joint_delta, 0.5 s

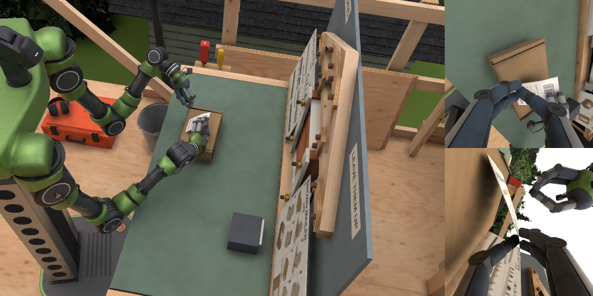R joints -30 13 103 15 -59 -51, 589 195 153, 40 92 5, -47 16 87, 0, tips 0 -6 145, 12 7 146, -12 7 146. L joints 29 15 125 63 -97 141, 536 294 162, 34 -32 -88, 64 -61 47, 0, tips 0 4 145, 12 -4 146, -12 -6 146. Torso joints 562. Base. Camera 416 -909 1472, 14 58 -80, 99 -14 6

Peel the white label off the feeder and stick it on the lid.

R457534512331340598500t500507497i500494497m500494497 L500500500500500500501t500498500i500502499m500500499 B500500500
